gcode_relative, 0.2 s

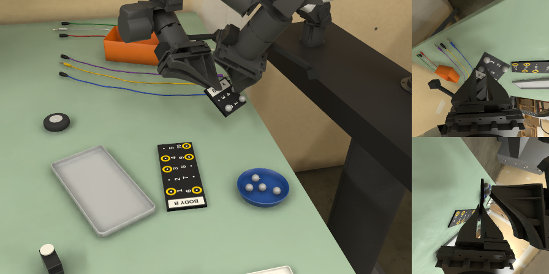R 448 -72 97, -15 84 -52, -28 47 84, 5. L 404 -52 105, 29 -48 -83, 49 82 -30, 21. Camera 777 644 563, -32 -73 -60, -93 38 3

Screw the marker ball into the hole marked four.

T1 G91 G1 X0.0 Y0.0 Z0.0 A0.0 B0.0 C0.0 S0.0
T2 G91 G1 X3.9 Y-3.5 Z-1.8 A-5.4 B12.1 C19.5 S21.3
